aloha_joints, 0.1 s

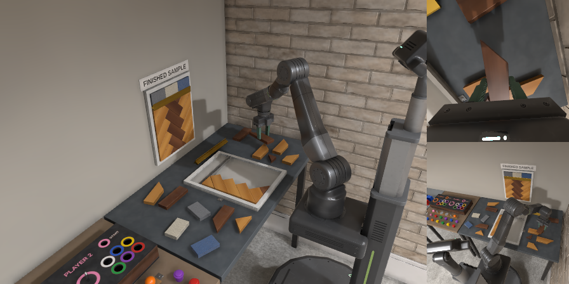R joints 31 45 75 -1 60 -8, 504 -342 81, 0 -1 -100, -39 -92 1, 49. Torso joints 407. Base. Camera -152 1126 946, 49 -72 -49, -84 -54 -5
[0.537, 0.780, 1.314, -0.010, 1.043, -0.136, 0.44, 0.407, 0.000, 0.000, 0.000]

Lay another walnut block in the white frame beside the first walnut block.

[0.469, 0.692, 1.478, -0.002, 0.977, 0.256, 0.40, 0.407, 0.000, 0.000, 0.000]
